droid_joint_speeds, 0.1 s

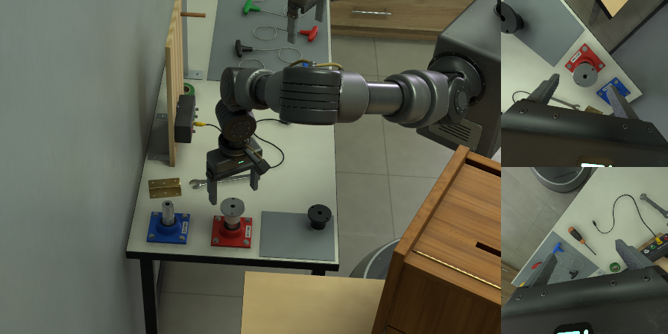R joints 132 -17 -120 76 -55 49 -172, 492 92 284, 0 0 -100, 0 100 0, 110. L joints -25 120 4 117 -56 13 104, 378 528 135, 0 0 -100, 43 91 0, 90. Torso joints 614. Camera -376 1568 1425, 41 -60 -69, -80 -59 4

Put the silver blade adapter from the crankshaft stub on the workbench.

[0.00, 0.00, 0.00, 0.00, 0.00, 0.00, 0.00, 0.00, -0.08, -0.03, 0.01, -0.02, 0.04, -0.05, -0.02, 0.23, 0.000]
